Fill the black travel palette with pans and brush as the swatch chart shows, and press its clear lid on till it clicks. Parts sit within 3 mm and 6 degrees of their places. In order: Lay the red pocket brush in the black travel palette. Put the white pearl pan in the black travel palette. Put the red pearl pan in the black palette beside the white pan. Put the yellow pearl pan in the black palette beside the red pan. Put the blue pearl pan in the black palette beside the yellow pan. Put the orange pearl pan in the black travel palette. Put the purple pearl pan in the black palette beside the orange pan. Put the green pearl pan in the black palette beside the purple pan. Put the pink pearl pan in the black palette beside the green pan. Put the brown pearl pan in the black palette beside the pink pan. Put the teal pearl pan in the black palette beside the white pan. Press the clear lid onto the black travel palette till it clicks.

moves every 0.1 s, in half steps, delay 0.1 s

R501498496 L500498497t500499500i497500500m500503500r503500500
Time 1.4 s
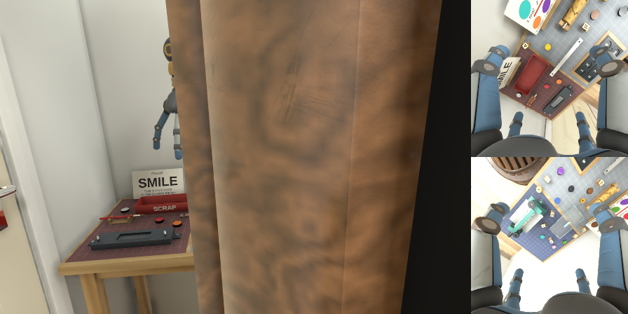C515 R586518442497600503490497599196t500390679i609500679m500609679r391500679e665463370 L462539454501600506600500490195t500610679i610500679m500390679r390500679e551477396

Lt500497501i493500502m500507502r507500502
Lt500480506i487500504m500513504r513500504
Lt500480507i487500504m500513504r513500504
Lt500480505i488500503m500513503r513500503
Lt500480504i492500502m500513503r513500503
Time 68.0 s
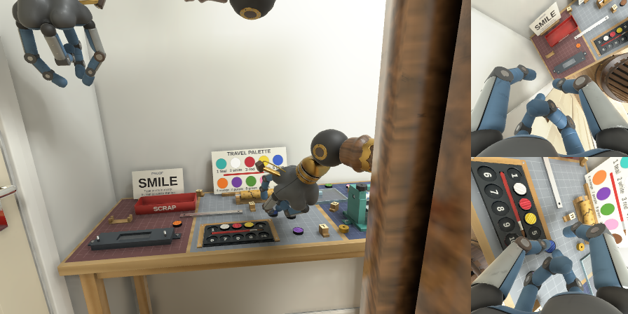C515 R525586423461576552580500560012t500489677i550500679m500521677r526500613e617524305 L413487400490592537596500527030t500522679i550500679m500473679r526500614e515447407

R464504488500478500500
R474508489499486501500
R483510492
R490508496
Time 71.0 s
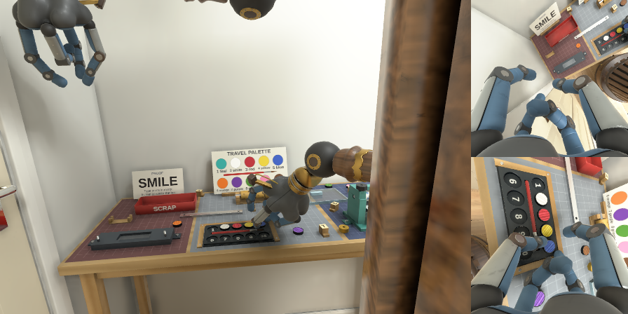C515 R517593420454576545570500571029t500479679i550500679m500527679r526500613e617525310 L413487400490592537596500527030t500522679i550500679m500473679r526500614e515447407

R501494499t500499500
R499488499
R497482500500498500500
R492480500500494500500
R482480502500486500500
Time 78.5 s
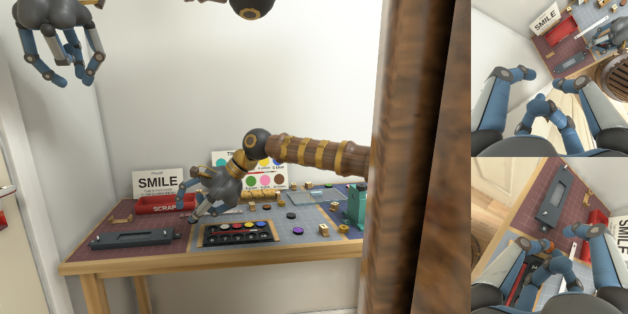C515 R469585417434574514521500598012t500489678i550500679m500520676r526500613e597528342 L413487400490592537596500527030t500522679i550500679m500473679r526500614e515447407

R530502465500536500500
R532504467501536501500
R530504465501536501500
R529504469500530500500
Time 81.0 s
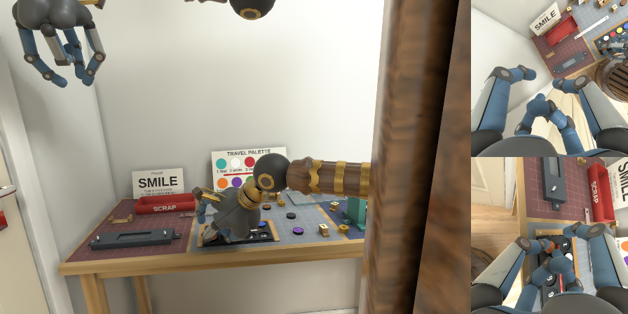C515 R482593405447574542562500578012t500489678i550500679m500520676r526500613e611528326 L413487400490592537596500527030t500522679i550500679m500473679r526500614e515447407

hold
hold
Rt500496500m500503500
Rt500496500m500505502
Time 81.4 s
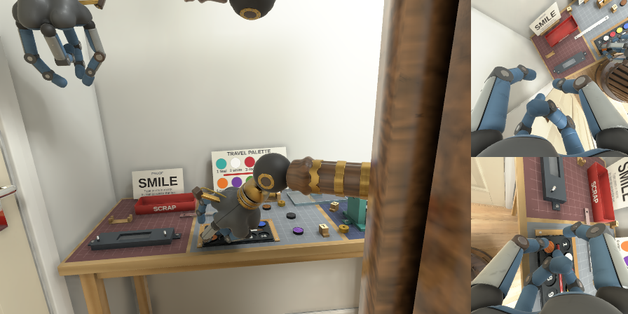C515 R482593405447574542562500578019t500485678i550500679m500523676r526500613e611528326 L413487400490592537596500527030t500522679i550500679m500473679r526500614e515447407

Rt500495501
Rt500495501m500502502
Rt500497501m500501501
hold
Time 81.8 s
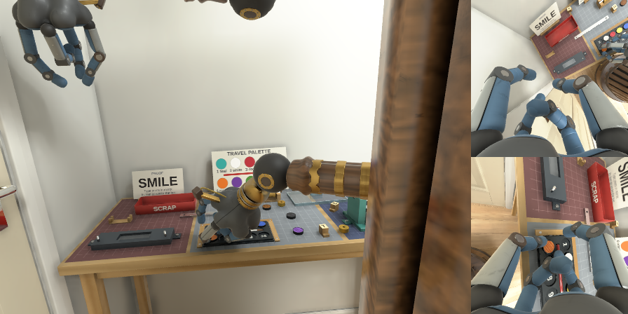C515 R482593405447574542562500578029t500479678i550500679m500527678r526500613e611528326 L413487400490592537596500527030t500522679i550500679m500473679r526500614e515447407

hold
R501494499
R501490499
R504484498
R511478500
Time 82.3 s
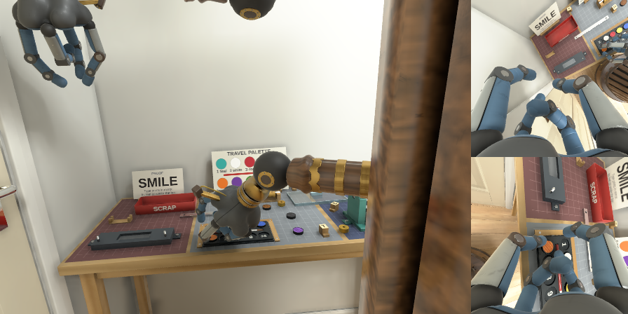C515 R482591405447574542562500578030t500478679i550500679m500527678r526500613e611528326 L413487400490592537596500527030t500522679i550500679m500473679r526500614e515447407

R533474500500502500500
R554476501499504499500e533496479
R576480503499504499500
R594482506499506499500
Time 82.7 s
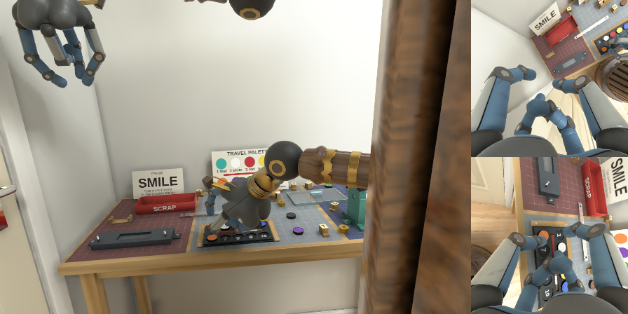C515 R491586406448574543563500577030t500478679i550500679m500527678r526500613e615527322 L413487400490592537596500527030t500522679i550500679m500473679r526500614e515447407

R601488507499506499500
R601492507499506499500
R601496507500506497500
R601498507500506497500e547482462
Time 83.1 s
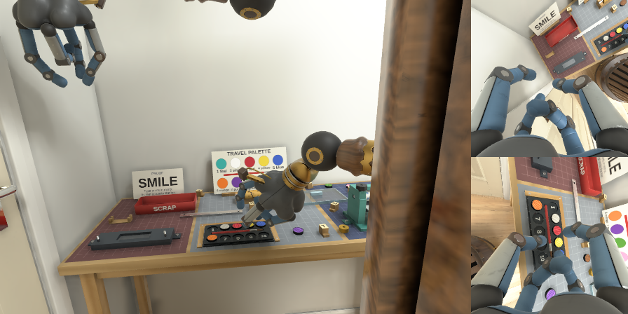C515 R513584408451575544567500575030t500478679i550500679m500527678r526500613e627524312 L413487400490592537596500527030t500522679i550500679m500473679r526500614e515447407

R598502507499506499500e547482468
R594508506499506499500e542480471
R578512505
R558512503500502497500
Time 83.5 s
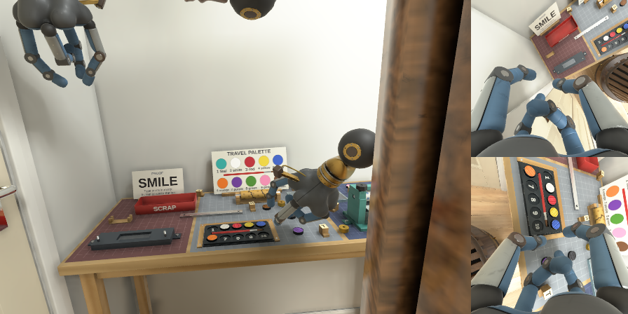C515 R535585410453576545569500572030t500478679i550500679m500527678r526500613e639519303 L413487400490592537596500527030t500522679i550500679m500473679r526500614e515447407

R535514500
R517512500
R507510498
R501506499
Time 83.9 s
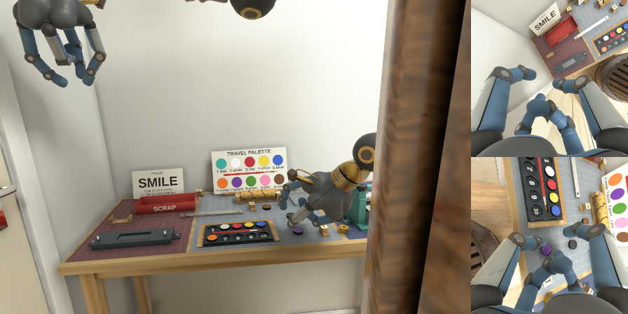C515 R540588410454577545570500572030t500478679i550500679m500527678r526500613e641518301 L413487400490592537596500527030t500522679i550500679m500473679r526500614e515447407

R500504500
hold
R500500497
hold
hold
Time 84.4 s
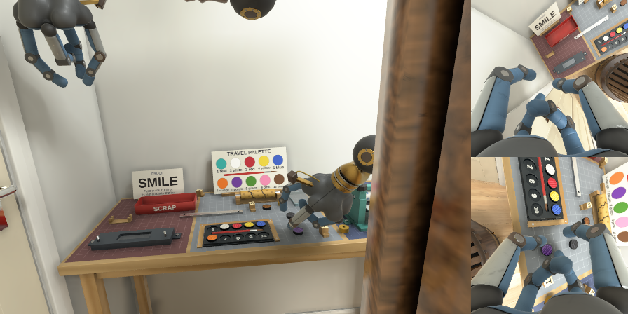C515 R541589410454577545570500572030t500478679i550500679m500527678r526500613e641518301 L413487400490592537596500527030t500522679i550500679m500473679r526500614e515447407

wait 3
R499500499
hold
R499500499
hold
hold
R504500498
R510502501
R510504501
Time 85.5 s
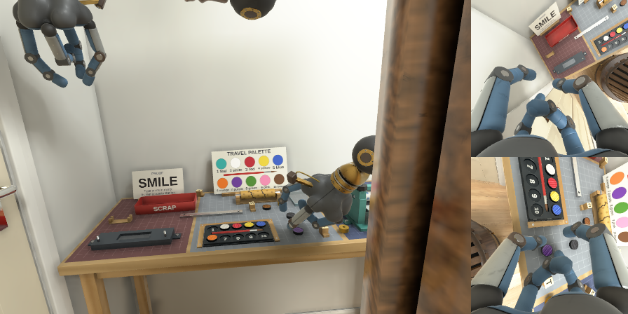C515 R541589410454577545570500572030t500478679i550500679m500527678r526500613e641518301 L413487400490592537596500527030t500522679i550500679m500473679r526500614e515447407

R510506501
R506508500
R503510500
R501512499
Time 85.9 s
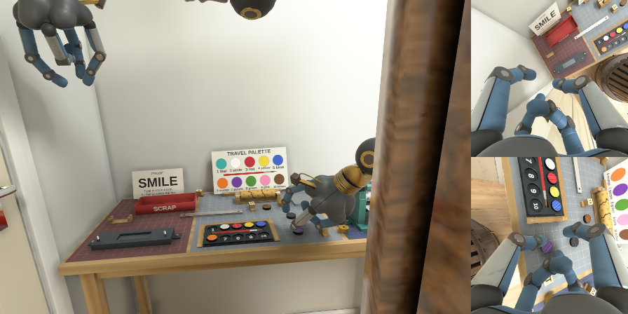C515 R543591411454577545570500572030t500478679i550500679m500527678r526500613e641518301 L413487400490592537596500527030t500522679i550500679m500473679r526500614e515447407

R501514499
R500512497
R499506499
R499500499
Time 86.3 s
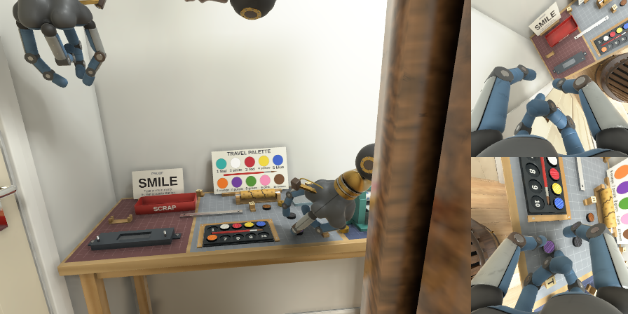C515 R543594411454577545570500572030t500478679i550500679m500527678r526500613e641518302 L413487400490592537596500527030t500522679i550500679m500473679r526500614e515447407

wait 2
Rt500505499m500497500
Rm500494498
Rt500505499m500494497
Rt500505499m500494497
